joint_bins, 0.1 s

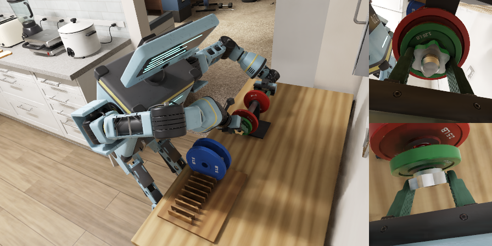R joints 144 -9 -114 107 -116 31 -150, 367 216 93, 17 60 -78, 92 18 34, 52. L joints 135 103 -136 85 -3 93 -122, 311 476 99, 20 -98 -1, 98 20 -2, 49. Torso joints 329. Base. Camera 875 -553 884, -59 53 -62, 73 67 -13

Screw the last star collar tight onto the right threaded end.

128 128 128 128 128 128 128 98 140 131 121 128 123 129 92 94 128 128 128 128
